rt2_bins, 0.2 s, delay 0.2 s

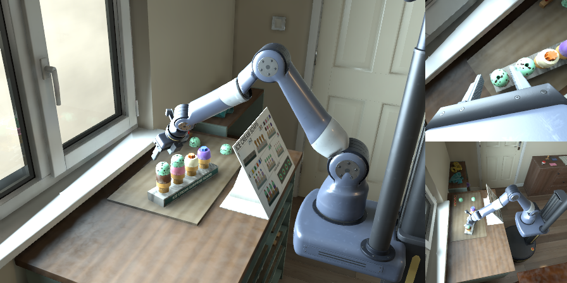R 693 -17 206, 53 -23 -82, -41 -91 0, 61. Base. Camera 25 1129 900, 34 -83 -44, -92 -39 2

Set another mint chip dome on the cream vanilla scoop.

0 128 128 128 128 128 128 114 128 128 128
